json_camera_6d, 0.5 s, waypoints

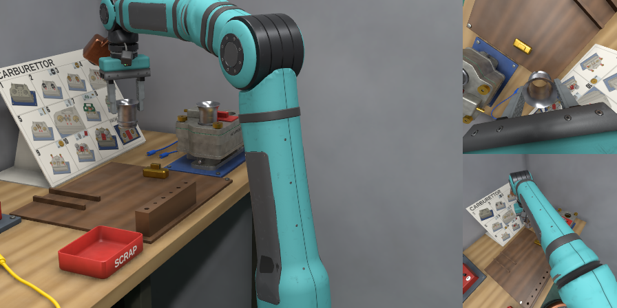R -251 -113 1643, 1 95 30, -90 14 -42, 56. Camera 539, 0 -95 -30
{"arm": {"position": [-0.251, -0.113, 1.643], "rotation": [0.441, 0.265, -0.858, -0.898, 0.138, -0.419], "gripper": 0.056}}

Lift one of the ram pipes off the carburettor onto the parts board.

{"arm": {"position": [-0.271, -0.009, 1.663], "rotation": [0.319, 0.285, -0.904, -0.948, 0.098, -0.304], "gripper": 0.046}}
